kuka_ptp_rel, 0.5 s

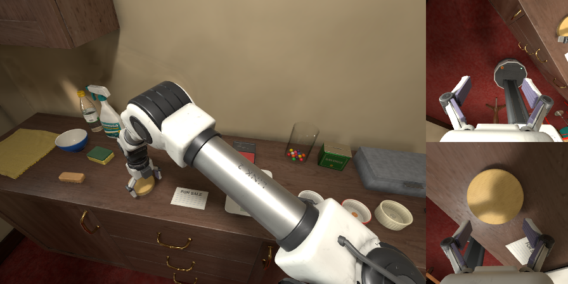R joints 113 -16 70 10 -42 -6, 647 -103 36, 0 0 -100, 24 -97 0, 96. L joints 151 0 93 0 -58 0, 563 249 307, 0 0 -100, 0 -100 0, 96. Torso joints 692. Camera 126 -46 663, 62 -43 -66, -56 -83 0

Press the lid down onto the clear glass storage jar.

R: PTP_REL {A1 -4.32, A2 0.53, A3 -5.65, A4 -2.17, A5 -1.33, A6 1.64}
L: PTP_REL {A1 0.10, A2 0.00, A3 0.13, A4 0.00, A5 0.06, A6 0.00}
